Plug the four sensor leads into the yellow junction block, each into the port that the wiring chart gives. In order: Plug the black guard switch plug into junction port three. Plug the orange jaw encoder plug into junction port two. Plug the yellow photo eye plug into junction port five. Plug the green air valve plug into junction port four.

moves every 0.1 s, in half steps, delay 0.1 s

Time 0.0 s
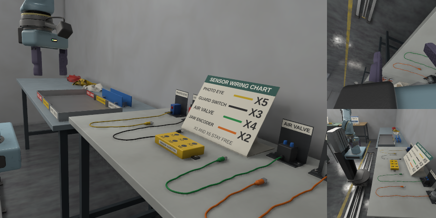C513 R429520396503600493533506594072e364444445

hold
B500497500
B500489500
B500478500
B500467500
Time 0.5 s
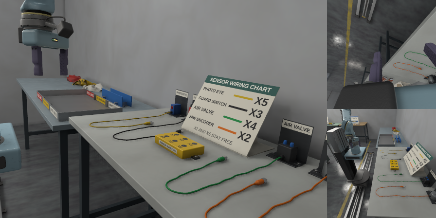C513 R431519394504600492533506594072e365444444

B500458500
B500450500
B500443500
B500438500
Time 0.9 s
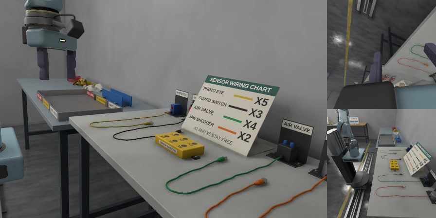C513 R442519378504600492533506594072e375444430

B499436500
B499435500
B500437500
B500440500
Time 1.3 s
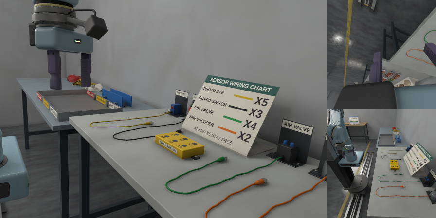C513 R457520355503600493533506594072e391444407

B500445500
B500452500
B500460500
B500469500
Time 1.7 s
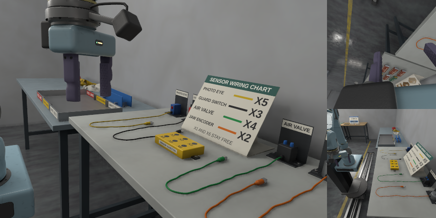C513 R471520336503600493533506594072e405444387

B500479500
B500490500
hold
hold
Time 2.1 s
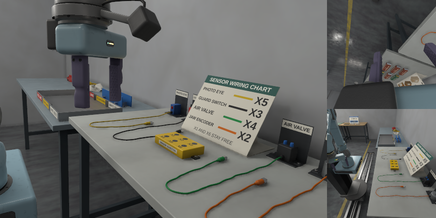C513 R475520329503600493533506594072e410444379

hold
hold
hold
E512504
E537512
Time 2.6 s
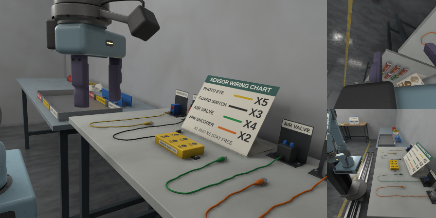C513 R475520330503600493533506594072e410444379

E564520
E577524
E566521
hold
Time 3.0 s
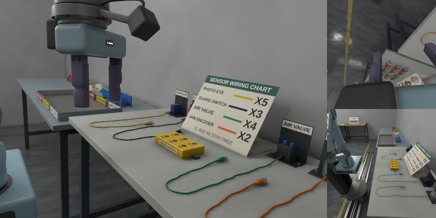C513 R475520330503600493533506594072e410444379

hold
hold
hold
hold
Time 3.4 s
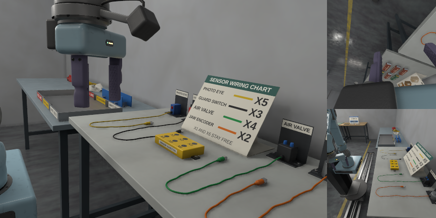C513 R475520330503600493533506594072e410444379

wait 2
R507502520503496497460
R515506543508494492500
R525510575512488488500
R534512601516482483500
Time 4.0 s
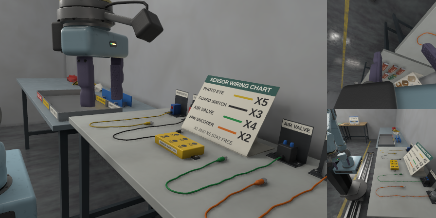C513 R477520334506600495531503595064e409444379

R538514618518480477500
R538516622519478475500
R535516625519476475500
R535518625517476475500
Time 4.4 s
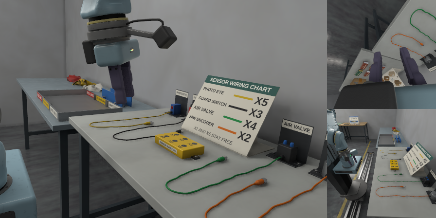C513 R483523355519598507518489598032e404443381

R533518629515478474500
R531520628513478473500
R528522626511478474500
R524522625510478476500
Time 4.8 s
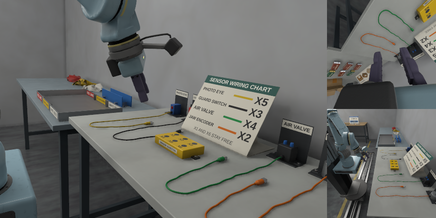C513 R491527382534591523498476597032e403442383

R521524626507480477500
R518526622506480476500
R514524612504482480500
R511522598502486484500
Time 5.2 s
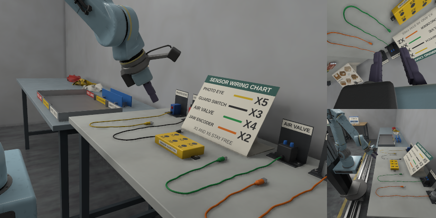C513 R496532409545582534478473594032e407443387

R510520586502488486500
R507518577502488486500
R505516565500490489500
R501516559499492491500
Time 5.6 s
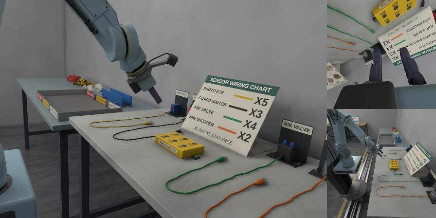C513 R499537432551575542464475590032e414445392

R503516560499492491500
R503518562498490490500
R504518564498490488500
R505518567498490488500
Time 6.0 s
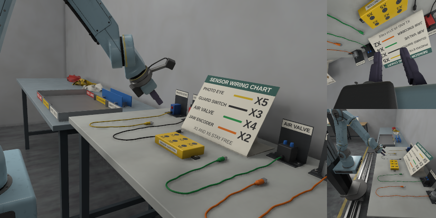C513 R499541445553572544456479587032e420447398

R506520574498490488500
R509528588496488488500
R514536601495488487500
R520542608493486486500
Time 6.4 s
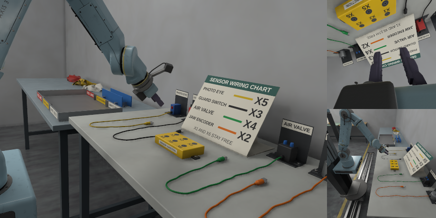C513 R501546461556568547448485584032e423451413

R523548611493486486500
R532556606493486486500
R539560599492488488500
R546562582494492493500
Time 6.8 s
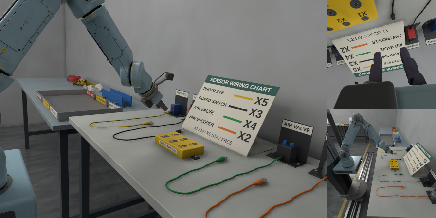C513 R506556484558565549439495579032e427463436

R546556560495494496500
R538544538
R524528521
R512512507
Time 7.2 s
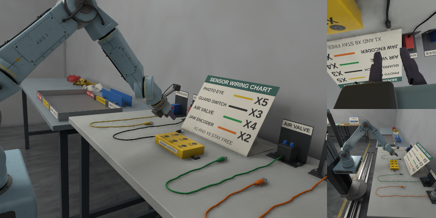C513 R515567498558565549435501576032e435477448

hold
hold
hold
R507516509
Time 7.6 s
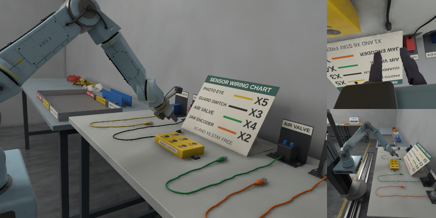C513 R517570500558565549435500576032e436479449

R511534520
R516548530e511550537
R518552534502498501500e514556538
R521548533e521552528
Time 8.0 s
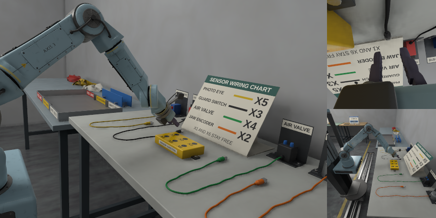C513 R520577505558565549435500576032e438485454

R522540524
R516528518
R511518511
hold
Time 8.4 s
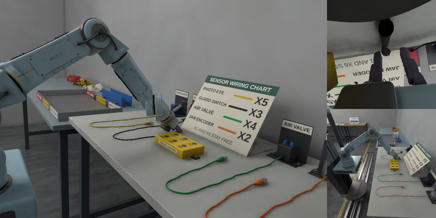C513 R524585509557565550434500576032e442494458

R502502501
R500500500500500500468
R500500500
hold
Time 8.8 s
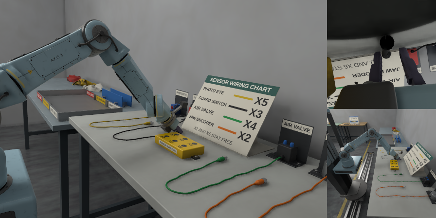C513 R524586510557565550434499576027e443496459

hold
hold
hold
hold
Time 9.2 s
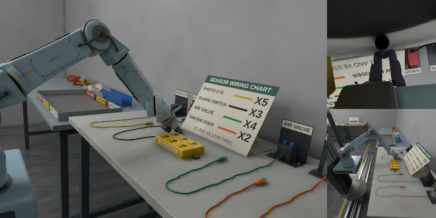C513 R524586510557565550434499576013e443496459

hold
R500490500
R498480499
R497464497496498498500
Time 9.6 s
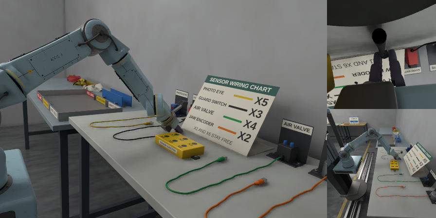C513 R524584510557565550434499576012e443495458

R496452494492492494500
R495444491482480486500
R496442488469468476500
R499444482456454466500
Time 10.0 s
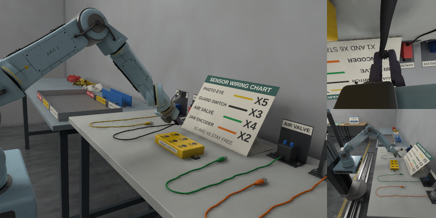C513 R523574508557566550427512567012e441488454

R500446474447446461500
R503452467442440457500
R503458460441438458500
R508466454441436458500e499468465
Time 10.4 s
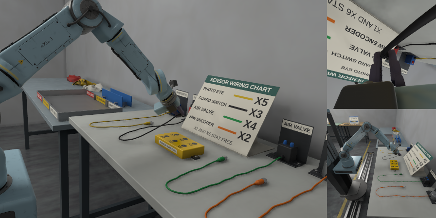C513 R523563502557568547419555520012e438479448

R511472448441436458500e496472472
R510482444440434458500e492480482
R511488442439434459500
R512494444442436463500
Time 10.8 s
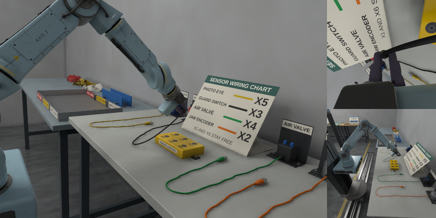C513 R525558491556570544446571455012e437473443

R513500443444436464500e499494493
R512504444446438464500e499498497
R511504448446436464500e503496493
R513506447447438467500
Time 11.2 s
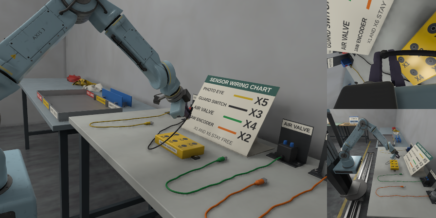C513 R528558479556572541497551414012e437471440

R513510447450440469500
R513516449453444472500
R512522451459452474500
R508530464469464481500
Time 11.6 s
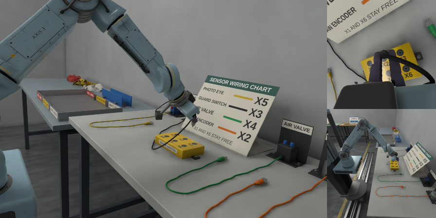C513 R531560467555574538544514411012e440471438

R506536476482480490500
R503532488493490497500
R502522496
R500512500
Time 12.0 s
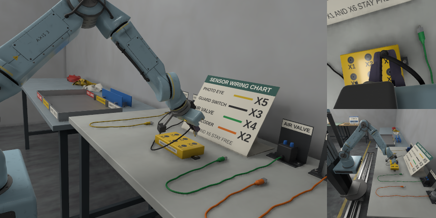C513 R532567463554575538557500418012e443474439

R499506502
hold
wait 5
R497500501
hold
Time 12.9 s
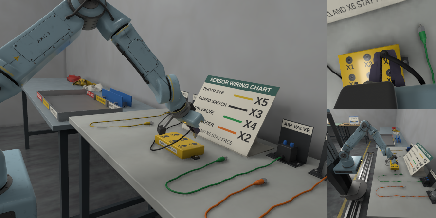C513 R532568463554575538556501417012e443475440

R500500500
hold
R503504499498500499500
R503514499
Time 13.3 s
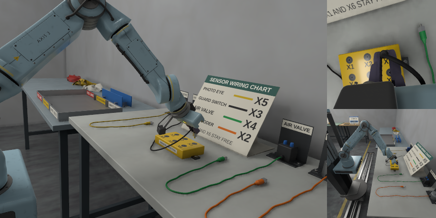C513 R532568463554575538556501417012e443475440

R503520499
R503520499
R501516498
R500514500
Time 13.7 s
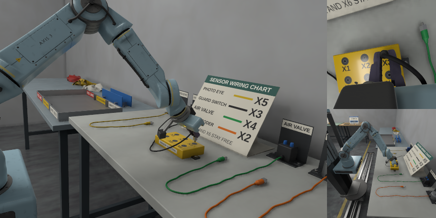C513 R532572463555575537556500417012e444478442

R500514500
R501518498
R501524498
R501530498
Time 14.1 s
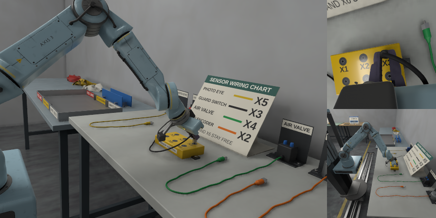C513 R532574463555574538557500418012e445480443

R503532499
hold
hold
R501514498
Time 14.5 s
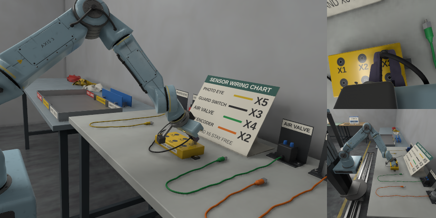C513 R532575463556574538557500418012e445481445

R501508498
R501502498
R501498498497500501500
hold
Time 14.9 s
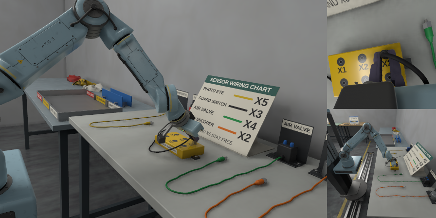C513 R532575463555574538557500418012e445481444

R501496498
hold
hold
R501496498498500499510
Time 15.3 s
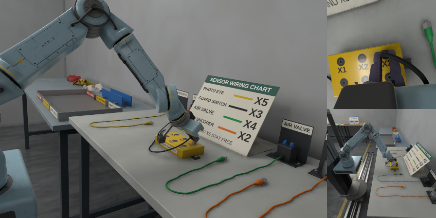C513 R532575463555575538557500418012e445481444

hold
hold
hold
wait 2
R493490495
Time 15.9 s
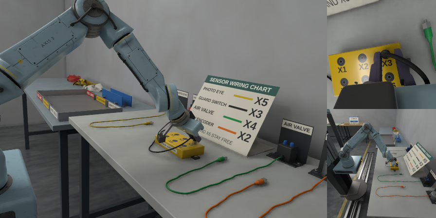C513 R532575463555575537557500418022e445480444

R482478490
R468458482
R459446474502502501500
R458438465504504502500
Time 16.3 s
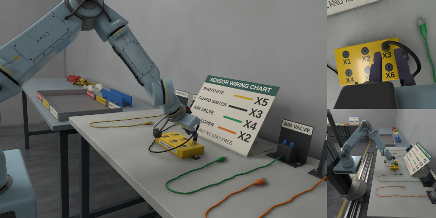C513 R527569460555575537557499418022e441476442

R463440459507508505510
R482448445519524512500
R506458429531542519500
R529474425546558525500
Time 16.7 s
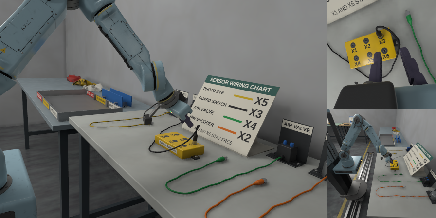C513 R521556450556574538545512411032e434463431

R543488427554570531500
R553498429559574535500
R555502430562576534500
R556502432562574534500
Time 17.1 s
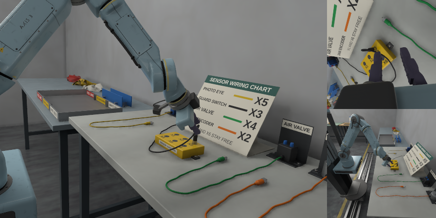C513 R531554434558572538489553416032e440462421

R555502436562574534500
R553504435562572534500
R553504435563572535500
R555506436564570533500
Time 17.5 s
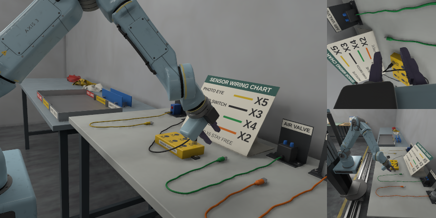C513 R543555419560570538438571467032e450465414

R557508437564572533500
R557518441565572536500
R556530448565572536500
R555548460564568533500
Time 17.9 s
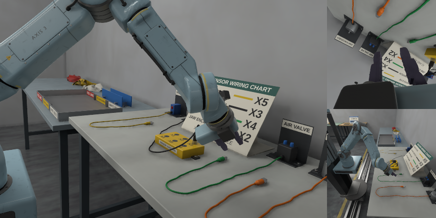C513 R555557406563568538422551538032e460472408

R551562476563564531500
R541568491552554526500
R529566503539540521500
R518552510525524513500
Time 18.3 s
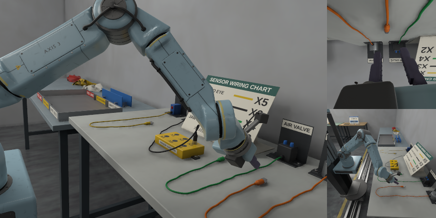C513 R565571401565566538443509582032e472484405

R512534507511512505500
R505516504
R501506503
hold
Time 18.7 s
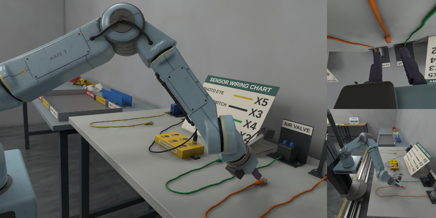C513 R567577403566565538450500587032e476491406

R500500500
hold
R510508508500498500500
R522520520500496500500
R530532528500496500500
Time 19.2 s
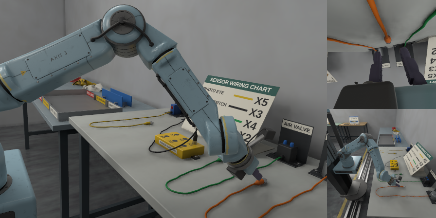C513 R569578404565565539449500586032e477492406

R532534528
R526528522500498500500
R519520512
R509510504
